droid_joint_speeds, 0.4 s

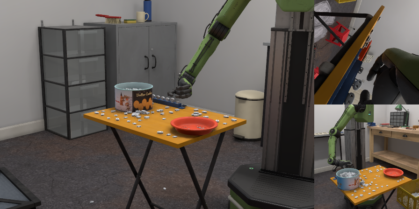R joints -28 36 48 69 -54, 271 -468 48, 92 -36 -13, 37 93 1, 12, tips 18 28 107, 18 65 108, 6 43 74, -10 40 66. Torso joints 660. Base. Camera 1861 289 444, -86 -45 -24, -47 88 1

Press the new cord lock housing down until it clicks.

[0.00, -0.01, 0.14, -0.14, -0.01, 0.88, 0.000, 0.000, 0.000, 0.000, 0.000, 0.000, 0.000, 0.000, 0.000, 0.000, 0.000, 0.000, 0.000, 0.000, 0.000, 0.000]
